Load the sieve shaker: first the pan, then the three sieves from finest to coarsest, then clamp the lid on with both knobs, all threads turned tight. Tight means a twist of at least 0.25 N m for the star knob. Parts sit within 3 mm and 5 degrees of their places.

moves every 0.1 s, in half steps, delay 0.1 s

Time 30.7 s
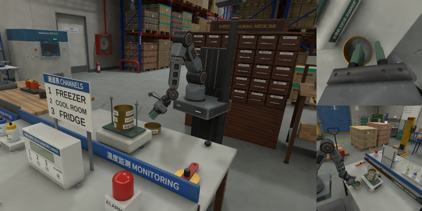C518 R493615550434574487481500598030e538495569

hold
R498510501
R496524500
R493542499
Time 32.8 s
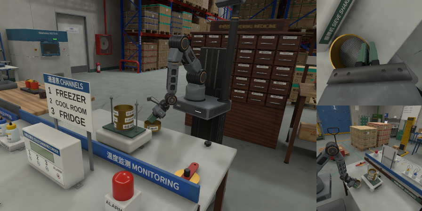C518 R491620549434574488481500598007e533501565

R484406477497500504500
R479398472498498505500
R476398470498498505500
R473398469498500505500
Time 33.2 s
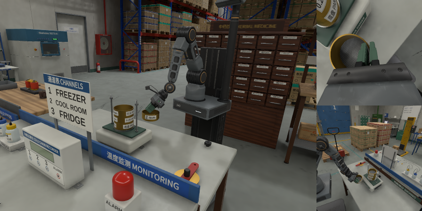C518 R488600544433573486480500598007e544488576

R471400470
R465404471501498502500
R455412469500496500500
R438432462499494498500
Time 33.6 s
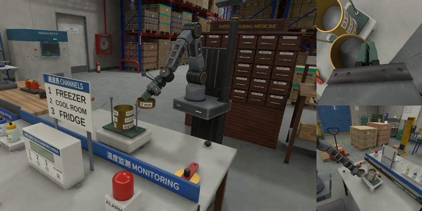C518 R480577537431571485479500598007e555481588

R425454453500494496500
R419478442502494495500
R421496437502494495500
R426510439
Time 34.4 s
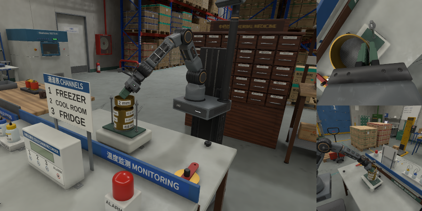C518 R453573516436574482473500596007e538492574

hold
hold
hold
R501502502
R501506502503500501500
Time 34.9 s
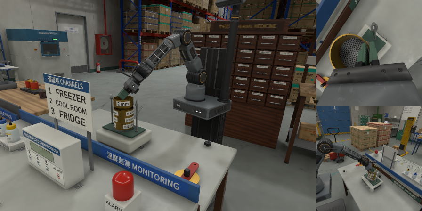C518 R453574516436574482473500596007e538493574

R500510500
R500510500
R500510500
R501510502500500500500
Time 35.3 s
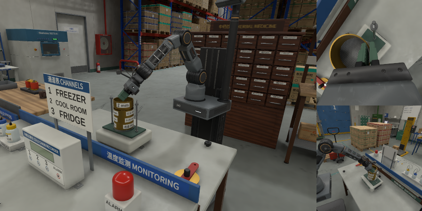C518 R453576516435574483473499596007e537493573

R500510500
R500506500
hold
hold
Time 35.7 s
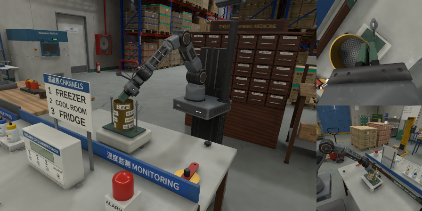C518 R453578516435574483473498596007e536494573

R500500500500500500523
hold
hold
hold
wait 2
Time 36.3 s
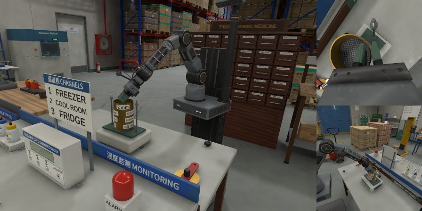C518 R453578516435574483473498596021e536494573

hold
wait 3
R500492500
R500478500
R500458500
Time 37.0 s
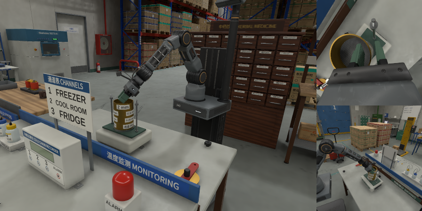C518 R453577516435574483473498596030e537493573

R500440500
R501432502
R500436500
R500452500
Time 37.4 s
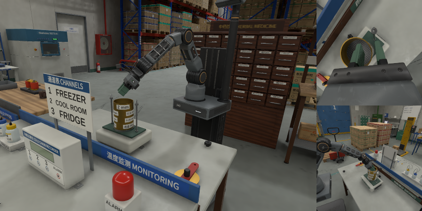C518 R453564516435574483473499596030e541490577

R500470500
R500486500
hold
hold
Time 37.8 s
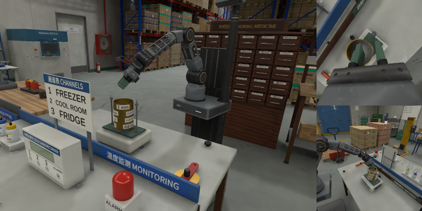C518 R453558516435574483473498596030e542489578

hold
B506500500
B517500501
R496502497 B530500501
B541500500
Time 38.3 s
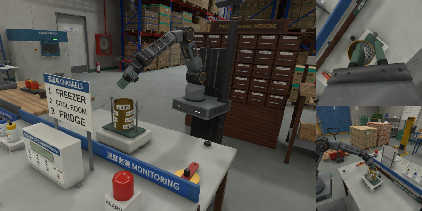C518 R450558512435574483473499596030e537489573

B550500499
B557500499
B562500500
B565500501
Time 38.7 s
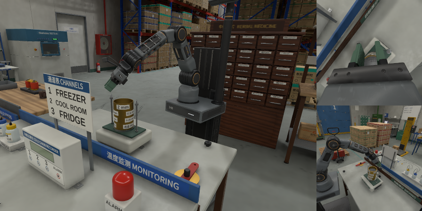C518 R437558498435574483472498596030e525489561

B566500502
B563500503
B558500503
B551500502
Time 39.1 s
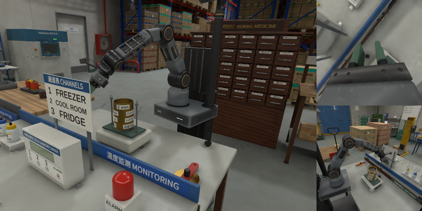C518 R417559478436574482472498596030e506489541

B542500502
B531500501
B519500501
hold
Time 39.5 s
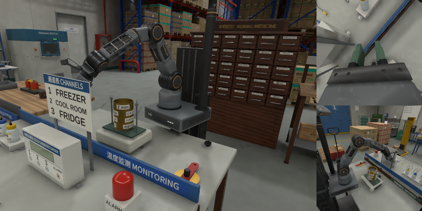C518 R404559463436574482471498596030e492489526

hold
hold
hold
R502502499500500500516 B500500500
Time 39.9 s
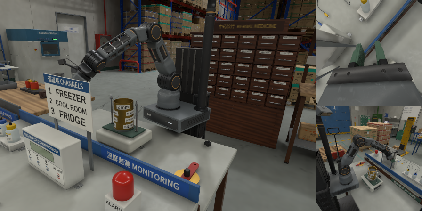C518 R403558463436574482472498596030e492489526

R513504498
R524510495500498500500
R547522487500494500500
R571530482500488500500
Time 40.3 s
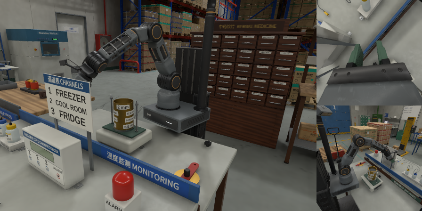C518 R406560462436574482471498596041e493488526

R589536477500482500500
R598540473500476500500
R602540471500474500500
R604538470500474500500
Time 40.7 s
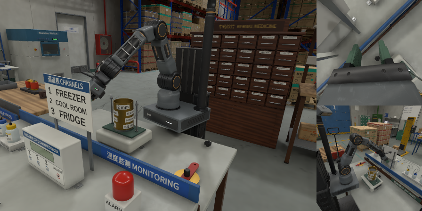C518 R424567458438574474459498591046e499485527

R604538470499474498500
R603536468499474498500
R603534468499474498500
R603534468498474501500
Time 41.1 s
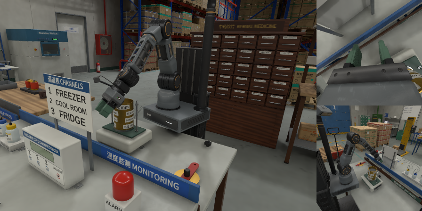C518 R446575451444574462442499582046e506484527

R603534468498472501500
R604536470499472498500
R604536470499474498500
R604536470498474501500
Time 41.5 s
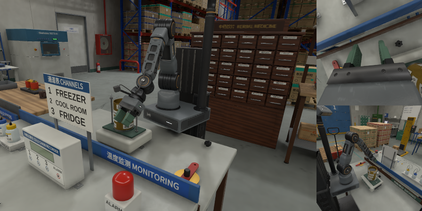C518 R469582445453574451427499568046e511484524

R604538470498472501500
R602540471499472498500
R603542473499472498500
R603544473497472499500
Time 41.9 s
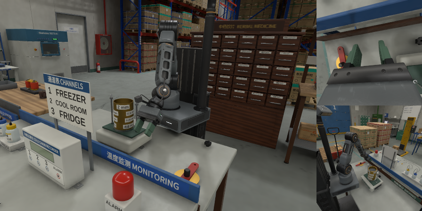C518 R495592438465573441414499550046e518488516

R602546475497472499500
R600546476498472501500
R600548476498472501500
R597550475497474499500
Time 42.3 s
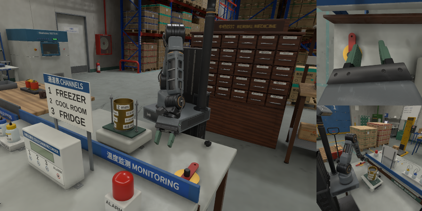C518 R517602433478572434405499531046e525494507

R590548479499478498500
R578542481499482498500
R555532488
R532522493
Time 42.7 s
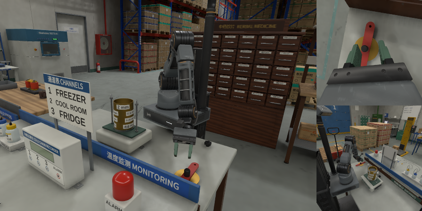C518 R535612429488572431401500517046e533501500

R513508495
hold
R500500500500498500500
R500500500
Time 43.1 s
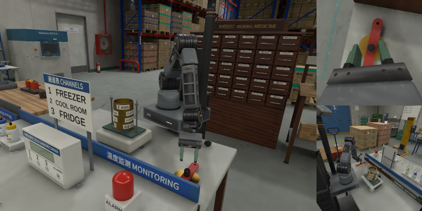C518 R538614428489572431401500516046e534502499

hold
R497500499
R497510495
R496522488
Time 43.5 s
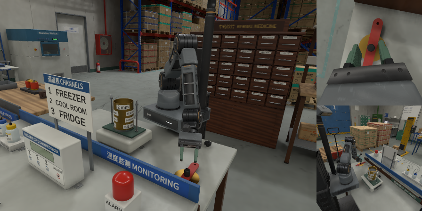C518 R538615428489572431401500516046e534503498

R495540482
R495552482500500500487
R499548489
R500532496
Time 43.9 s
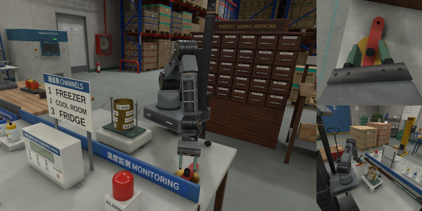C518 R537623425489572431401500516046e535509493

R500514500
hold
hold
R501500502500500500467
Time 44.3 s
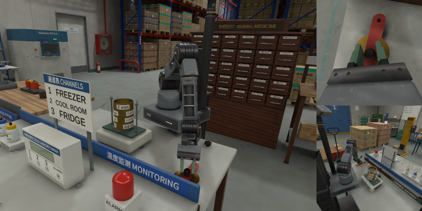C518 R537626425489572431401500516033e535512491

hold
hold
hold
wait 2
R500490500
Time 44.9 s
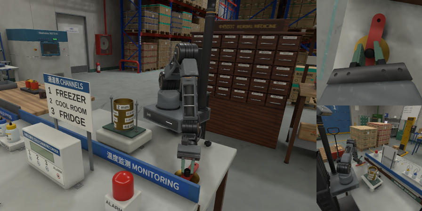C518 R537626425489572431401500516025e535512491

R498476501
R489460505500502500500
R477448516500506500500
R458442528498518501500
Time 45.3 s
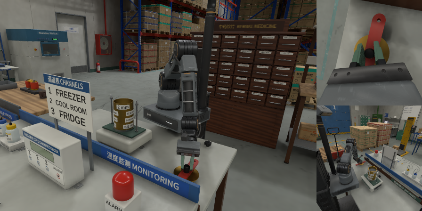C518 R536621426488572432401500517025e534509493

R443438538498528501500
R432442543500534500500
R430444544500536500500
R430446547498538501500
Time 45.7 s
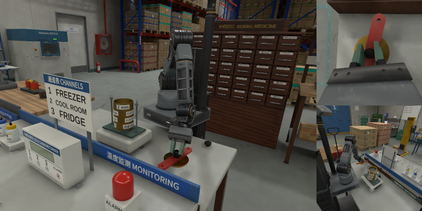C518 R522607435473572436408500540025e529495505

R430446547498538501500
R430446547498538501500
R429448545499538503500
R429448545501538502500
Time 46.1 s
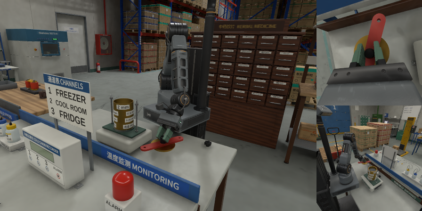C518 R506595445455571445422500563025e524488516

R430448547500536500500
R428448548498538501500
R428448548501538502500
R429448545501538502500
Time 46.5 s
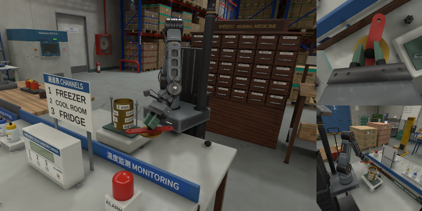C518 R491584455442571459442500582025e520482527

R430446544500538500500
R430446544500538500500
R430446544500538500500
R431448546500538500500
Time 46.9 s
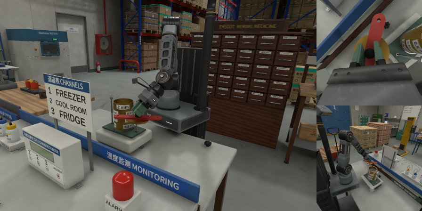C518 R476573464434571476467500594025e518480537

R432448548500536500500
R434448551500536500500
R438452558500538500500
R448460569500538500500
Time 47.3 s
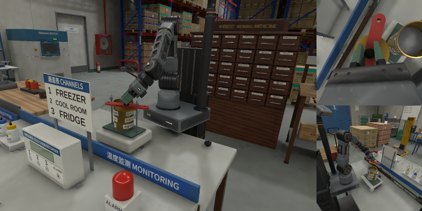C518 R464564473431572492490501599025e517479542

R457470578501536502500
R469484581501530502500
R481498577500524500500
R490504556500514500500
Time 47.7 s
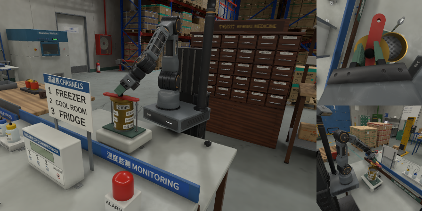C518 R455560492431572510515501599025e519478551

R497506533500506500500
R498504514
hold
R501498502
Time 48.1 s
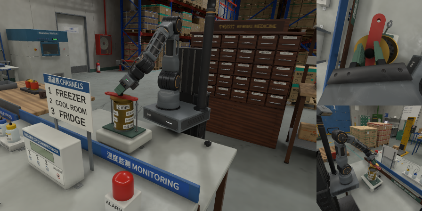C518 R454561496432572512518501598025e520478553

hold
hold
R502500504
R502500508
R502500513503502501500
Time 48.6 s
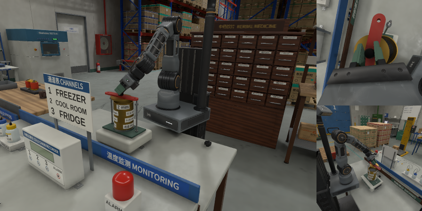C518 R454561497432572512518501598025e520477553

R502500513
R503502510
R503500510
R502500513
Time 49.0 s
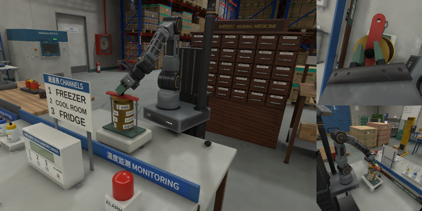C518 R455561499431571514519500598025e521477554

R502500513
R502500513
R501500511
R503500510
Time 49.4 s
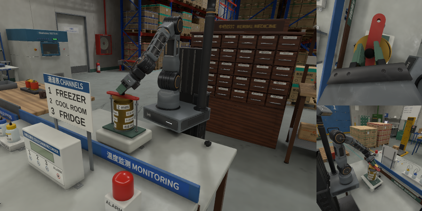C518 R455562502431571513519500598025e522478556

R503502510
R504502512
R503502510
R502502508
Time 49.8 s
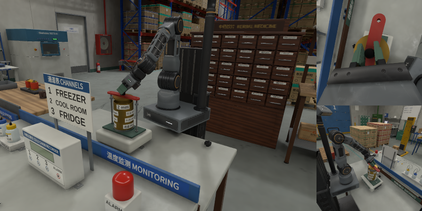C518 R455562504431571514519500598025e523478558

R501504506
R502508504
R501510502
R500510500
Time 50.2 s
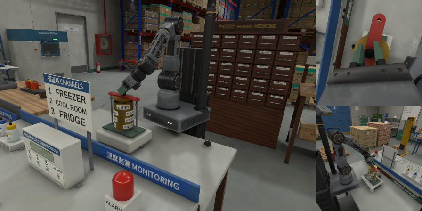C518 R456564505431571513519500598025e523478558

R500510500
R500510500
R500510500
R500510500
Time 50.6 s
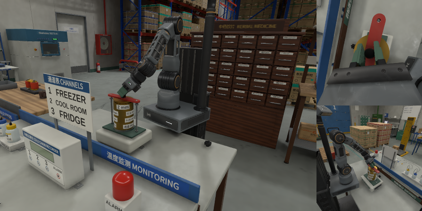C518 R455567505431571514519500598025e522478556

R502510499
R502508499
R500504500
hold
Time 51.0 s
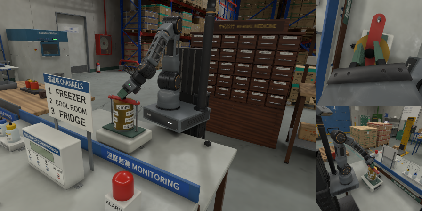C518 R456568505431572513519500598025e521477555

hold
R501502502500500500521
hold
hold
hold
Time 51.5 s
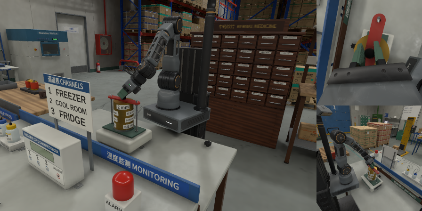C518 R456569505431572513519500598029e521477555

hold
hold
hold
hold
R500488500
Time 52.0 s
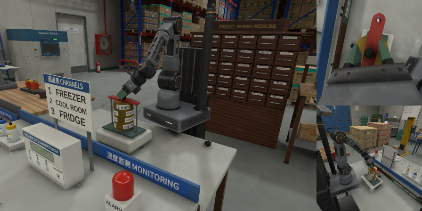C518 R456569505431572513519500598046e521477555

R500474500
R508460498
R519454493499498498510
R546464477497490495500
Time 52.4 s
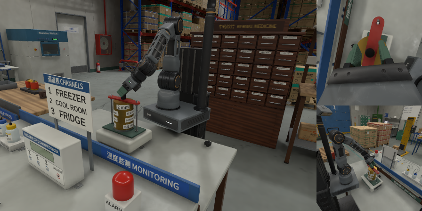C518 R456564505431572513519500598046e523478559

R573482463493482490500
R591502454490474485500
R599516452490470480500
R601524451490468476500
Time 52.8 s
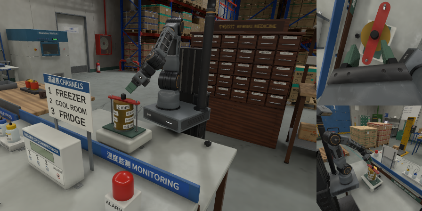C518 R473559497437578499504505600056e524479569

R603528450492468475500
R603532455496468475500
R604536461498468474500
R604540466501468475500
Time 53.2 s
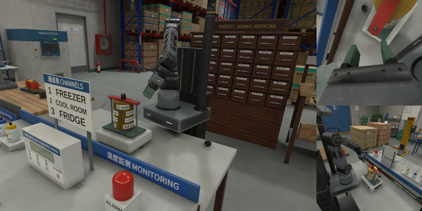C518 R496565488453587483482510598056e521479569

R605544472503468476500
R603550477504468478500
R602554484507468479500
R600558494508468480500
